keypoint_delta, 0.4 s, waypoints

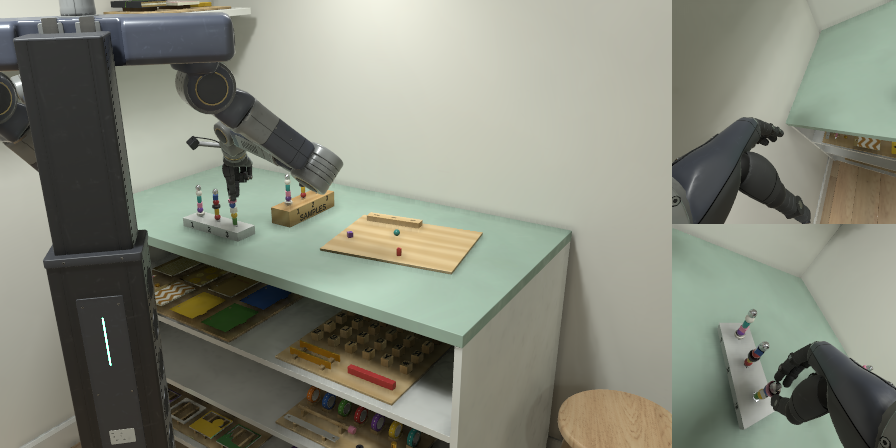R -294 560 1703, 0 100 0, -11 0 99, 17, tips 15 30 124, 24 63 126, 6 62 125, -10 41 62, -22 39 59. L -723 437 1651, 0 100 0, 17 0 -99, 96, tips 15 12 123, 21 -106 124, 4 -106 125, -13 -107 122, -28 -104 102. Base. Camera 683, -1 36 93, 100 2 0

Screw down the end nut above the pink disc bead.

R500500500500500496499500505t500499500i500500500m500501500r500500503l500500501 L500500500501500500501500500 B500500500
